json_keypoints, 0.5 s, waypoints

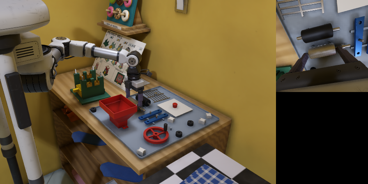R 711 -8 46, 0 0 -100, -12 -99 0, 98. Base. Camera -77 -887 693, 61 65 -46, 73 -68 1
{"arm": {"points": [710.6, -8.2, 165.9, 717.4, 50.1, 45.7, 703.6, -67.0, 46.0]}, "base": [0.0, 0.0, 0.000]}

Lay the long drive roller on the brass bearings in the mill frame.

{"arm": {"points": [710.4, -8.2, 163.6, 715.1, 30.2, 43.4, 705.6, -47.2, 43.7]}}
